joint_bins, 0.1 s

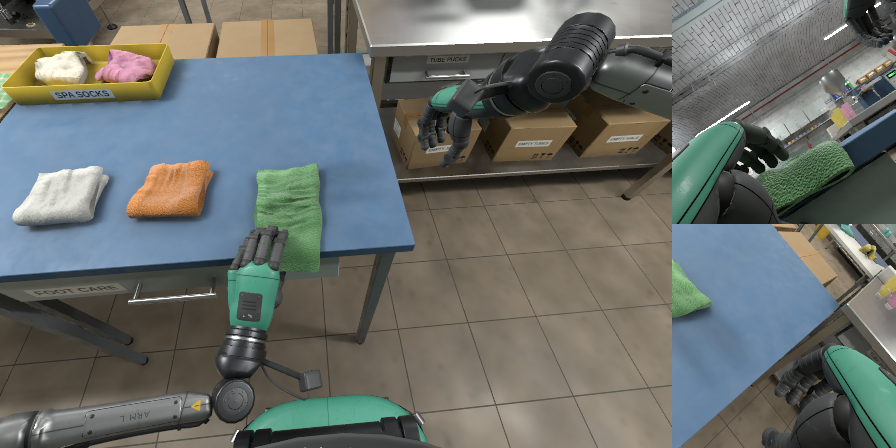R joints 80 69 -74 118 65 -60 33, 512 -207 921, 0 0 -100, 94 35 0, 32, tips 15 23 124, 21 70 125, 4 70 125, -13 70 121, -28 72 109. L joints 33 47 -92 115 -81 -76 115, 404 63 796, 86 -18 -48, -48 9 -88, 64, tips 15 -7 124, 21 -87 126, 4 -87 125, -13 -87 122, -28 -89 109. Torso joints 226. Base. Head -5 47. Camera 140 -7 1265, 57 -5 -82, -8 -100 1

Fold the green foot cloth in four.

128 128 128 128 128 128 128 84 128 128 128 128 128 128 128 128 128 128 128 128 128 128 128 128 128 128 128 128 128 128 171 128 128 128 128 128 128 128 128 128 128 128 128 128 128 128 128 128 128 128 128 128
